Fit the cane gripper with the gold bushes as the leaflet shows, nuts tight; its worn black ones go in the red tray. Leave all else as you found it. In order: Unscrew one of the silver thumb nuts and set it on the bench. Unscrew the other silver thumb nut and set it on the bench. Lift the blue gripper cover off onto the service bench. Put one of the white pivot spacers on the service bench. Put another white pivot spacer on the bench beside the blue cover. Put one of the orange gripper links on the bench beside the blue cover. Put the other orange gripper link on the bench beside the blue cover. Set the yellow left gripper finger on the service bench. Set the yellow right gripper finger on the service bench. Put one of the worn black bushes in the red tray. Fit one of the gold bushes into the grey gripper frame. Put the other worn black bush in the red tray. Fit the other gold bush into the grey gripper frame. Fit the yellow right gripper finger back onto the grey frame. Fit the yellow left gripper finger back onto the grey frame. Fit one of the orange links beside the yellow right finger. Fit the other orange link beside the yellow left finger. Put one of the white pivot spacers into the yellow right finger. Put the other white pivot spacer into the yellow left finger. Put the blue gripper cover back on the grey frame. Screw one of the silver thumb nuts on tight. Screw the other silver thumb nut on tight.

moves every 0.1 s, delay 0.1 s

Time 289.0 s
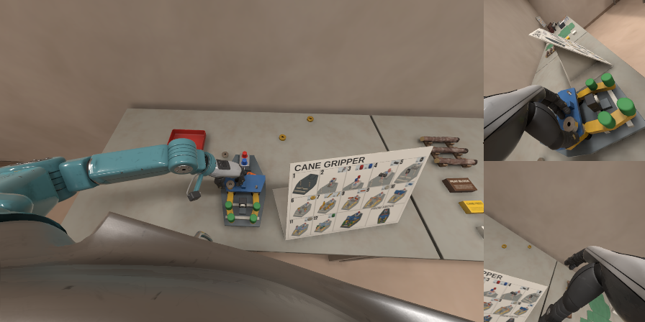C557 R612538301500600500526500597096t515488623i521606624m504606625e632537229 L490642314499600501403499476036t515479625i524428625m506428626e398587290 E515557

L500504502499535499500e510485522
L501503501500522499500
hold
hold
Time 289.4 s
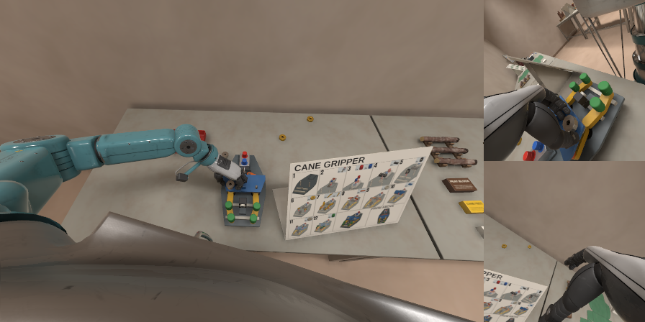C557 R612538301500600500526500597096t515488623i521606624m504606625e632537229 L490643315500600501401500517035t515479625i524428625m506430625e400581299 E515557

hold
Lt500494499i500504500m500504500
Lt500493499
Lt500494500i500504500m500504500
Lt500501500i500504500m500505500
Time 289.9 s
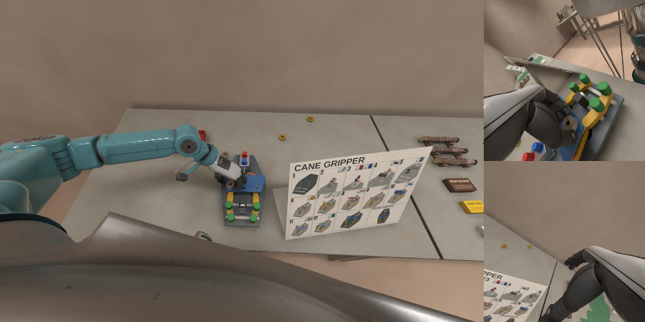C557 R612538301500600500526500597096t515488623i521606624m504606625e632537229 L490644315501600501402501518029t515475624i524431625m506432625e401581299 E515557

Lt500501500i500504500
Li500504500m500499500
Li500505500m500499500
Lt501493499i500502499m500503499
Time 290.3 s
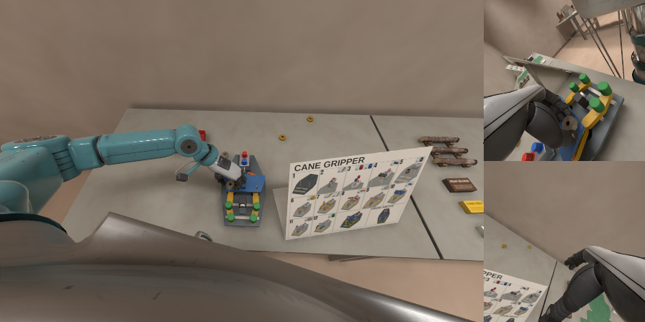C557 R612538301500600500526500597096t515488623i521606624m504606625e632537229 L490644315500600500402500518026t515476625i524435626m506435625e401581299 E515557

Lt501486497i499505498m500507498
Lt502479494i498509497m500510496
L499500500500496500500t501486496i499507498m500507497
L499500500500483500500t501488497i499506498m500507498
L500501499499470501500e491511482
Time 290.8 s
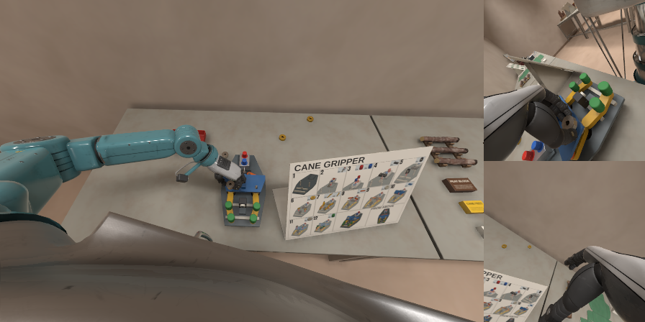C557 R612538301500600500526500597096t515488623i521606624m504606625e632537229 L490644315500600500401500513022t515473624i524435625m507436625e400581298 E515557

L500501499499459501500t502486496i499507498m499508497e493523471
L500501499500451500500t502484496i499508498m499509497
L499501499501446500500t502482495i499509498m499510496
L499500500501445500500
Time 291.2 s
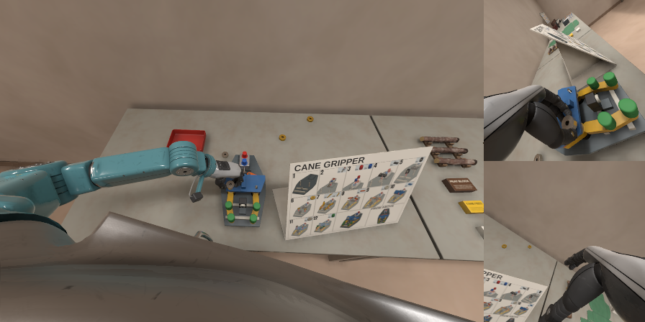C557 R612538301500600500526500597096t515488623i521606624m504606625e632537229 L490644315499600500407499462022t515473624i524436625m506436625e398589288 E515557

L500498500500453500500m500510496
L500497500500465500500
L500498500501481500500
hold
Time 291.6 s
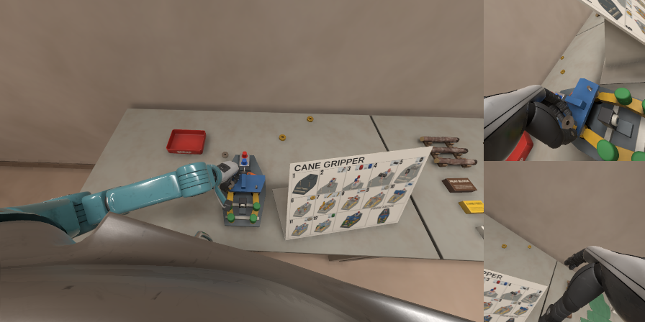C557 R612538301500600500526500597096t515488623i521606624m504606625e632537229 L490643315500600500453500412022t515473624i524436625m506436625e406602276 E515557

L500499500500499501500
hold
hold
L500498499
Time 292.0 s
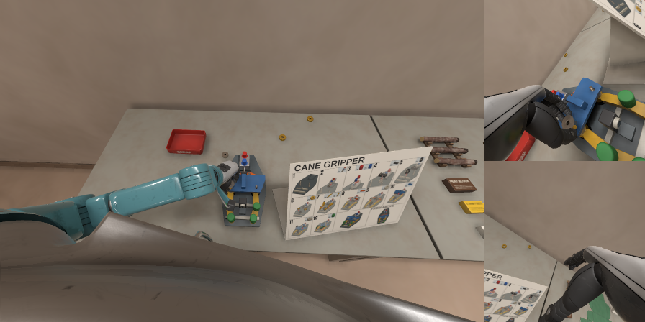C557 R612538301500600500526500597096t515488623i521606624m504606625e632537229 L490643315499600500455500410022t515473624i524436625m506436625e408604275 E515557

L500491499
L498483500500502500500
L492479499500507500500
L485481497500513500500
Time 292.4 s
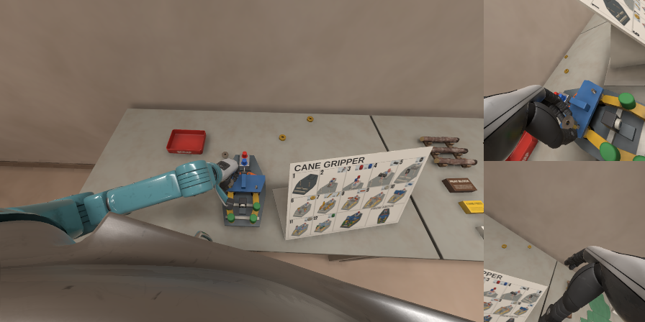C557 R612538301500600500526500597096t515488623i521606624m504606625e632537229 L489638315500600500453500412022t515473624i524436625m506436625e407603276 E515557

L474493495500522500500
L466505493500529500500
L461517492499533500500
L461525491499533500500
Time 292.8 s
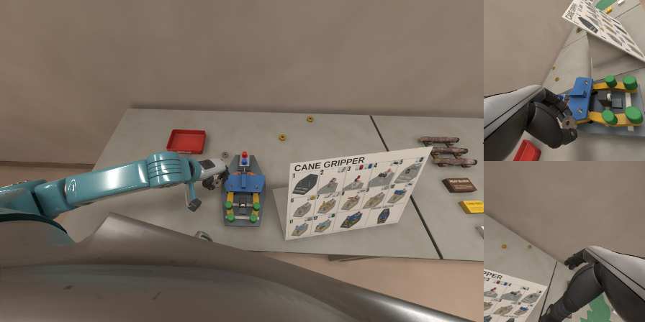C557 R612538301500600500526500597096t515488623i521606624m504606625e632537229 L478637312499600501426500433022t515473624i524436625m506436625e392590278 E515557

L461528492499532499500
L462528493499532499500
L464526495500529499500e490471509
L467524496500526500500e496481509
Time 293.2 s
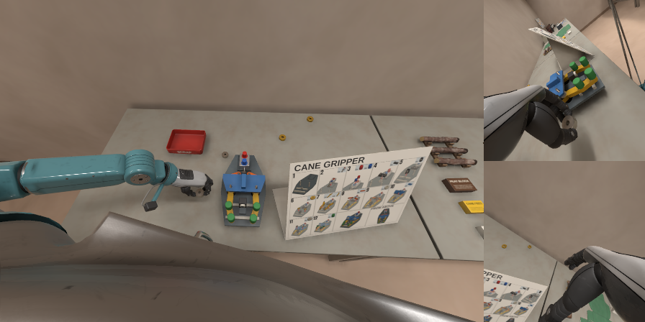C557 R612538301500600500526500597096t515488623i521606624m504606625e632537229 L462648309500600500403499474022t515473624i524436625m506436625e379571279 E515557

L470524496500524500500
L474528495500522500500
L480530495500518500500
L489527497500511500500
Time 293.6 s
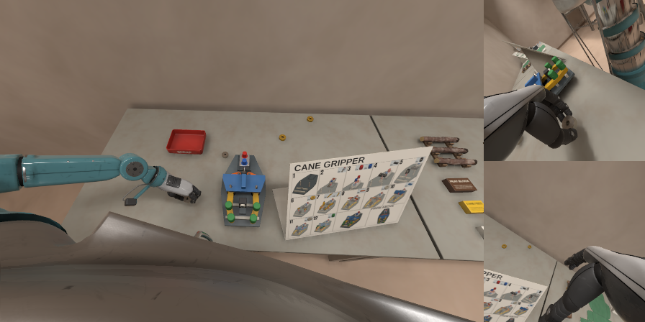C557 R612538301500600500526500597096t515488623i521606624m504606625e632537229 L451658307500600500400500503022t515473624i524436625m506436625e378567281 E515557

L496520499
L499513499
L500508500
hold
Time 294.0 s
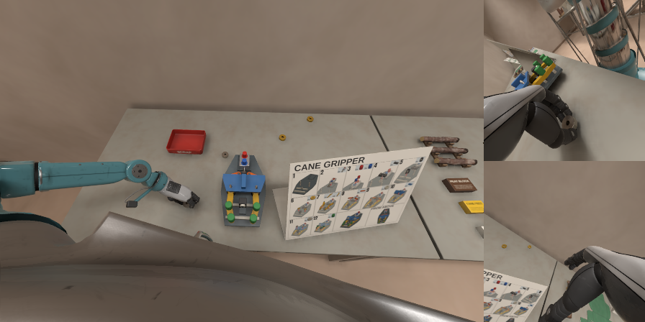C557 R612538301500600500526500597096t515488623i521606624m504606625e632537229 L448667306500600500401500513022t515473624i524436625m506436625e381572281 E515557

hold
Lt501485496i498507498m500508497
Lt500494499i499503499m500503499
Lt500501500i500499500m500499500
L500498500500499500500t500501500
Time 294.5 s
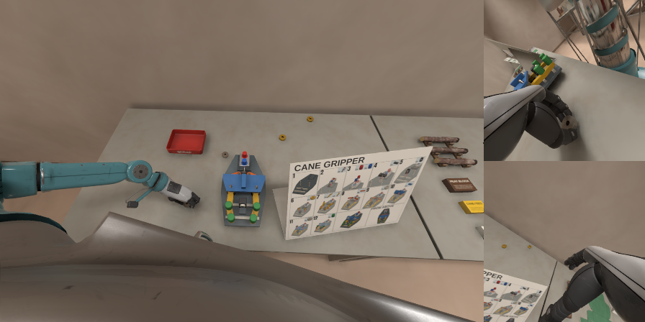C557 R612538301500600500526500597096t515488623i521606624m504606625e632537229 L448668306500600500401500513023t515474624i524436625m506436625e381573281 E515557

L500490500500500500500t500501500i500498500m500498500
L501481500t500502500i500498500m500498500
L509475502t500504500i500495500m500495500
L518473504i500494500m500494500
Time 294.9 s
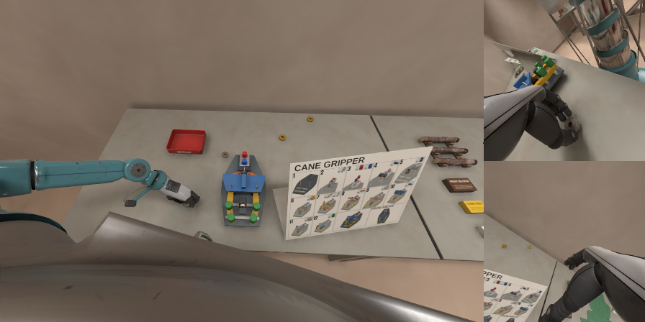C557 R612538301500600500526500597096t515488623i521606624m504606625e632537229 L448664306500600500401500513027t515476624i524433625m506434625e380570281 E515557

L532470508500499500500
L543467510500498500500
L549466511499497500500m500499500
L550466512499497500500
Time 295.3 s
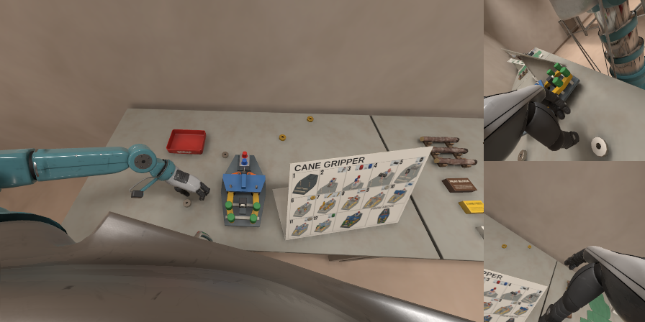C557 R612538301500600500526500597096t515488623i521606624m504606625e632537229 L460651309500600501401500511036t515479624i524428625m506428625e381570285 E515557

L550470512
L549476511500498499500
L550485511500497499500e535516525
L549492511500497500500
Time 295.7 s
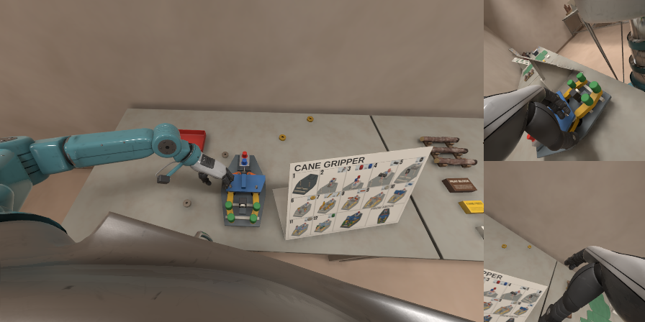C557 R612538301500600500526500597096t515488623i521606624m504606625e632537229 L479640314499600500400499509037t515479624i524427625m506427625e392576294 E515557

L540497509
L529499507500499500500
L517501504
L510501502
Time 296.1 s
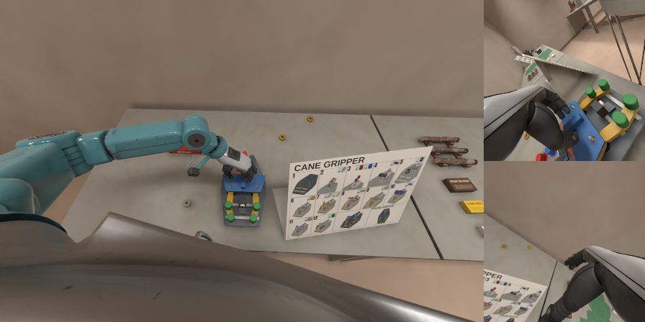C557 R612538301500600500526500597096t515488623i521606624m504606625e632537229 L497636318499600499400499505037t515479624i524427625m506427625e406582302 E515557

hold
L502500500
hold
L500500500
hold
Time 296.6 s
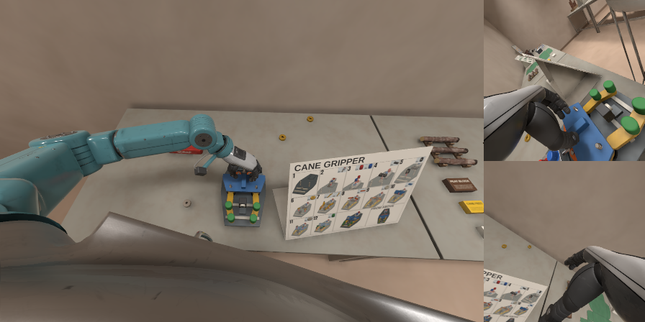C557 R612538301500600500526500597096t515488623i521606624m504606625e632537229 L501637319500600500400500505037t515479624i524427625m506427625e409583303 E515557

L499504500t500498500i500501500
L499511500500499500500t501493499i500503499m500503499
L500517500t500498500i500502500m500502500
L500518500t500496500i500502500m500502500
L500514500t501490498i499505499m500505499
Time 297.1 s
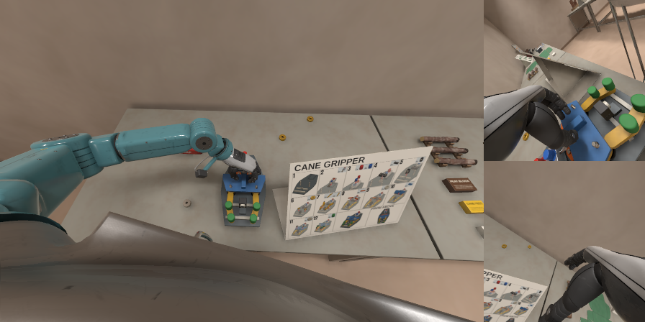C557 R612538301500600500526500597096t515488623i521606624m504606625e632537229 L501641319500600499400500504031t515475624i524429625m506429625e409584302 E515557

L500510500t500498500i500501500m500501500
L500505500t500503501
L500502500t499506501
hold
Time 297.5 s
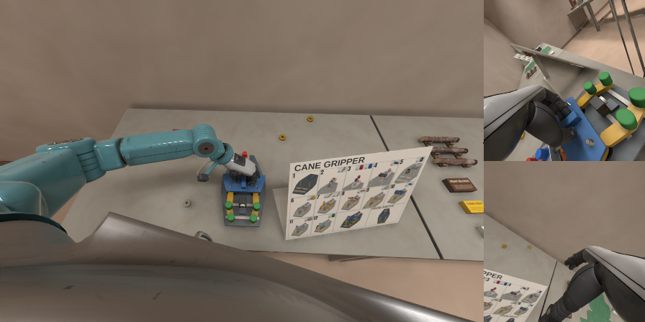C557 R612538301500600500526500597096t515488623i521606624m504606625e632537229 L501645319500600499400500504024t516471624i524432625m506432625e410586301 E515557

hold
hold
Lt500495500i500504500m500504500
hold
Lt500495500i500505500m500504500
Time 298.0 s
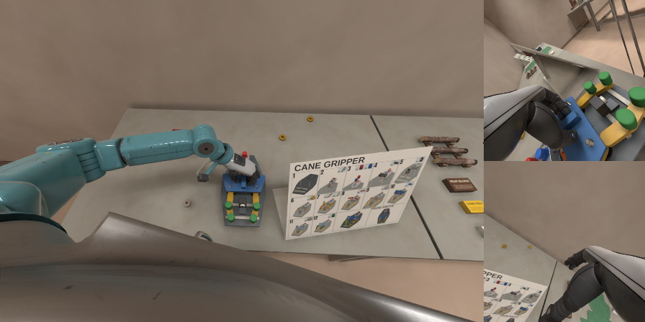C557 R612538301500600500526500597096t515488623i521606624m504606625e632537229 L501645319500600500400500504028t515475624i524432625m506431625e410586301 E515557

Lt500496500i500505500m500504500
Lt500496500i500505500m500504500
Lt500496500i500505500m500504500
Lt500496500i500499500m500504500
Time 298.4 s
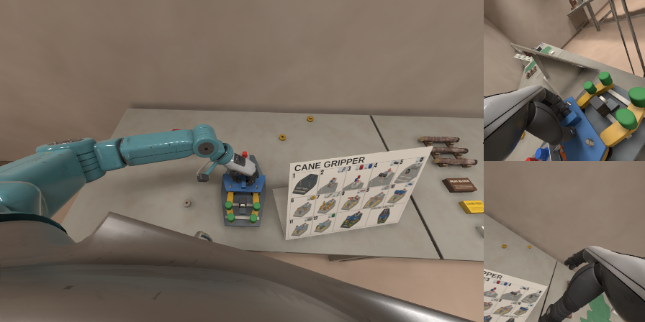C557 R612538301500600500526500597096t515488623i521606624m504606625e632537229 L501645319500600500400500504016t515469624i524437625m506437625e410586301 E515557

Lt500498500m500499500
Lt500494498i499505499m500502499
Lt501487496i499509498m500506497
Lt502482493i498511497m500510496
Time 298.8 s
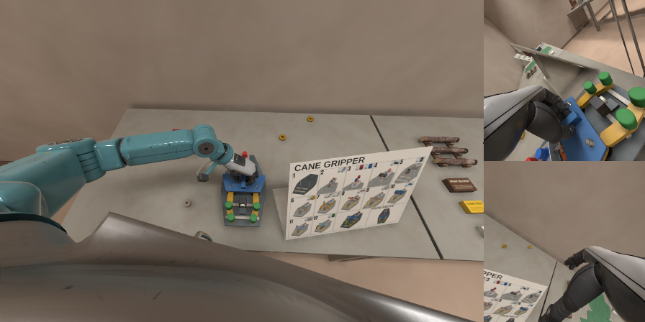C557 R612538301500600500526500597096t515488623i521606624m504606625e632537229 L501645319500600500400500504013t515466624i524438626m506438625e410586301 E515557

hold
L500495500t502482493i498511496m499509496
L500487500
L499477501501499499500
L496470502501497500500
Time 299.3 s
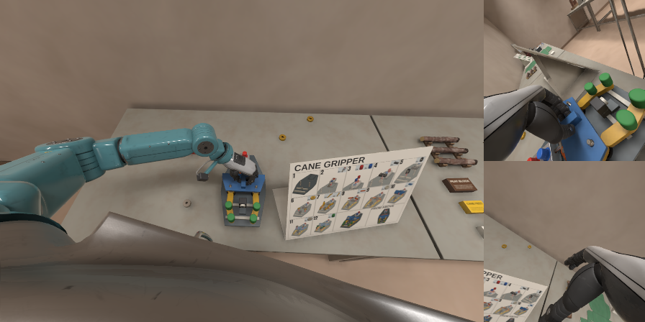C557 R612538301500600500526500597096t515488623i521606624m504606625e632537229 L501643319500600499400500504011t515465624i524439625m506439625e409585301 E515557

L487473505500490500500
L476483509499482500500
L465494512500474500500
L459498515500469500500
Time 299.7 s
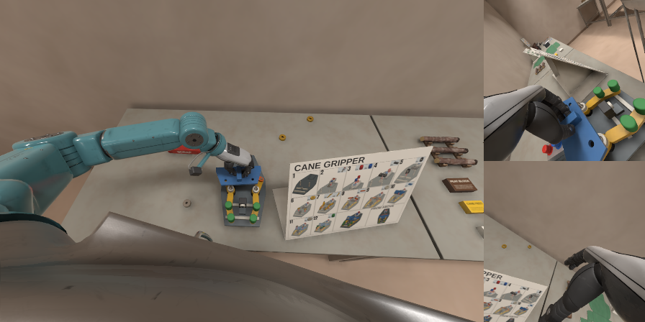C557 R612538301500600500526500597096t515488623i521606624m504606625e632537229 L495633321500600500401500490011t515465624i524440625m506439625e403581300 E515557

L456500516500467500500
L456501517500466500500
L457506516500467500500
L459515515500468500500
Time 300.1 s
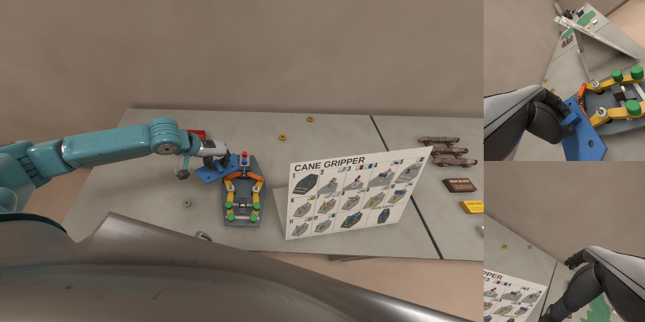C557 R612538301500600500526500597096t515488623i521606624m504606625e632537229 L477633328500600500416500445011t515465624i524440625m506439625e389577290 E515557

L466527512500473500500
L476539509500481501500
L486547505500489501500
L494551502e511521493
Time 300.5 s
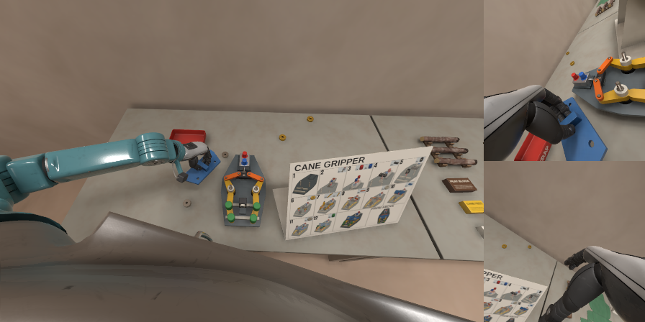C557 R612538301500600500526500597096t515488623i521606624m504606625e632537229 L463644333500600500443500418011t515465624i524440625m506439625e385578283 E515557

L499545500e512519495
L500533499e510515496
L500521499e507510497
L501512500e504506499
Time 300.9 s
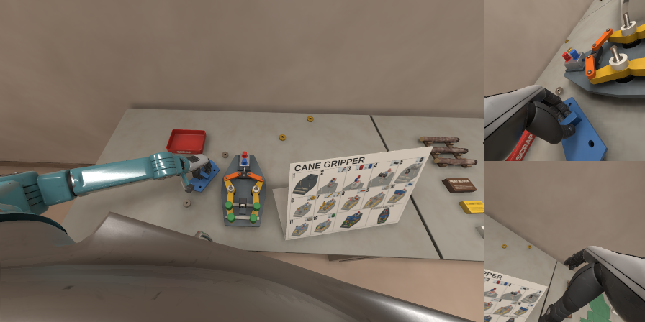C557 R612538301500600500526500597096t515488623i521606624m504606625e632537229 L461661334500600500446500416011t515465624i524440625m506439625e389586280 E515557

L501506500
hold
hold
L500500500500499500500t501487496i499508498m500507498
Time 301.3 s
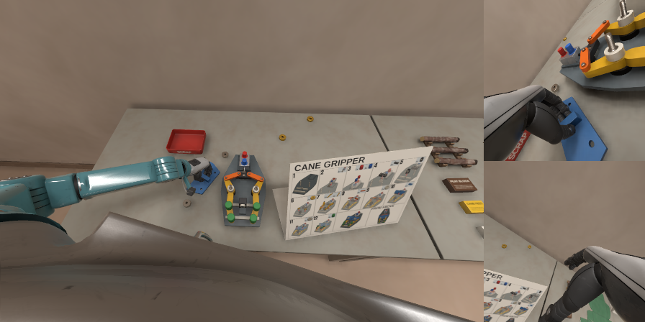C557 R612538301500600500526500597096t515488623i521606624m504606625e632537229 L461666333500600500446500416011t515465624i524440625m506439625e391588280 E515557

Lt500495499i500503499m500502499
L500499500500499500500t500501500i500499500m500499500
L500498500t500501500i500498500
L500491500t500501500i500498500m500498500
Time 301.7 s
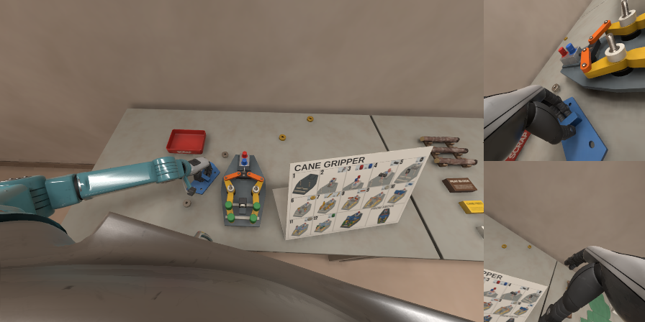C557 R612538301500600500526500597096t515488623i521606624m504606625e632537229 L462666334500600500447500415014t515467624i524439626m506438625e391588279 E515557

L500482499500501500500t500502500i500498500m500498500
L504474497500503500500t500506500i500494500m500494500
L510469493500505500500t500509500i500492500m500492500
L520465487500509500500
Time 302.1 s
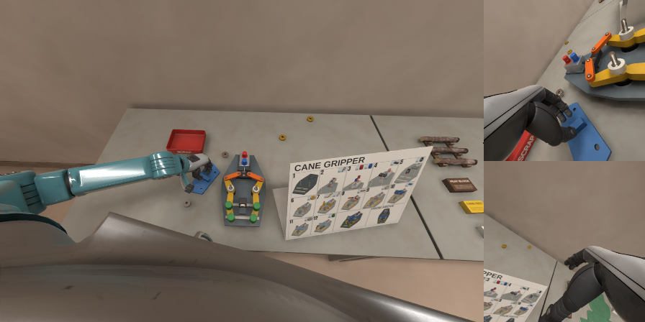C557 R612538301500600500526500597096t515488623i521606624m504606625e632537229 L463657333500600500445500417022t515471624i524434626m506434625e388585280 E515557

L528464482500513500500
L533465478499515500500t500502500
L535468477499516500500
L535478477500516500500
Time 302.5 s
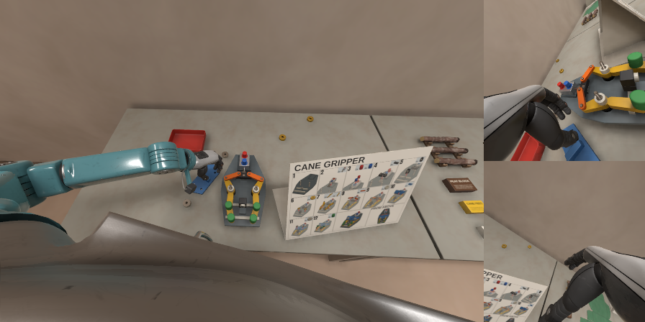C557 R612538301500600500526500597096t515488623i521606624m504606625e632537229 L475642325500600500430500428033t515477624i524429626m506429625e388582284 E515557

L533489478500514500500
L526497483500511500500
L518502488500508500500e511505507
L511504493499505499500
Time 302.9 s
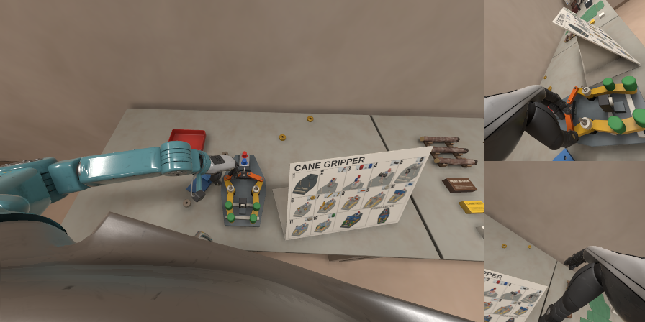C557 R612538301500600500526500597096t515488623i521606624m504606625e632537229 L487638317500600500418500443033t515477624i524429626m506429625e395586288 E515557

L507504496499503499500
L504502498500502500500
hold
hold
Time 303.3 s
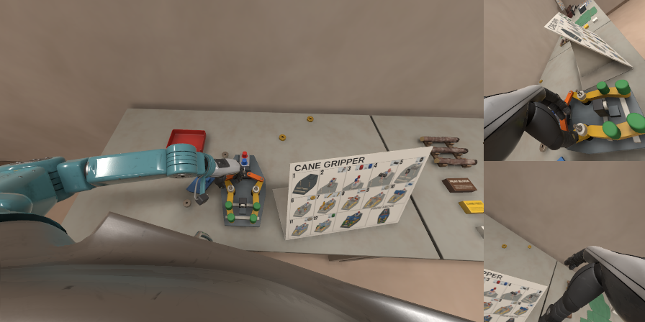C557 R612538301500600500526500597096t515488623i521606624m504606625e632537229 L490640315500600500416500446033t515477624i524429626m506429625e397587290 E515557

hold
L499510500
L499521500
L500525499
L500523499
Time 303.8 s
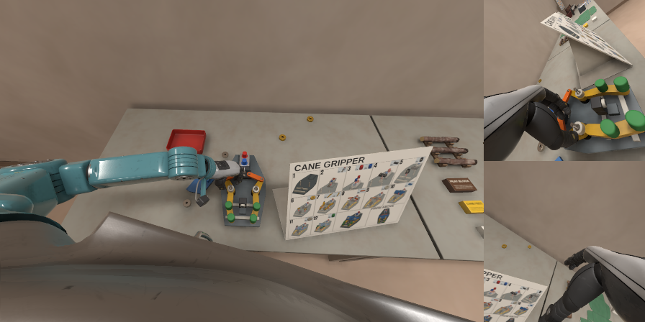C557 R612538301500600500526500597096t515488623i521606624m504606625e632537229 L489644315500600500416500446033t515477624i524429626m506429625e398588289 E515557

L500517500
L500511500
L500505500
L500502500
